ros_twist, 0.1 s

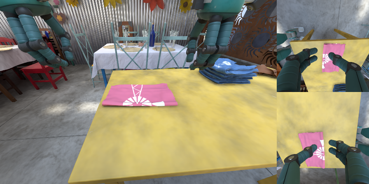R 448 -151 986, 10 1 -100, -100 -1 -10, 30, tips 0 -24 145, 12 23 146, -12 23 147. L 440 193 994, 8 -16 -98, 100 1 8, 28, tips 0 23 145, 12 -22 147, -12 -22 147. Base. Head 0 35. Camera 196 0 1059, 82 0 -57, 0 -100 0

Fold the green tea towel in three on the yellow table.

right_twist: {linear: {x: -0.013, y: 0.000, z: 0.014}, angular: {x: 0.00, y: 0.00, z: 0.00}}
right_gripper: {position: 0.030}
right_thumb: {thumb_x: 0.000, thumb_y: 0.000, thumb_z: 0.000}
right_index: {index_x: 0.000, index_y: 0.000, index_z: 0.000}
right_middle: {middle_x: 0.000, middle_y: 0.000, middle_z: 0.000}
left_twist: {linear: {x: -0.019, y: 0.010, z: 0.012}, angular: {x: -0.04, y: -0.02, z: -0.01}}
left_gripper: {position: 0.028}
left_thumb: {thumb_x: 0.000, thumb_y: 0.000, thumb_z: 0.000}
left_index: {index_x: 0.000, index_y: 0.000, index_z: 0.000}
left_middle: {middle_x: 0.000, middle_y: 0.000, middle_z: 0.000}
cmd_vel: {linear: {x: 0.000, y: 0.000}, angular: {z: 0.00}}
head: {pan: 0.00, tilt: 0.00}
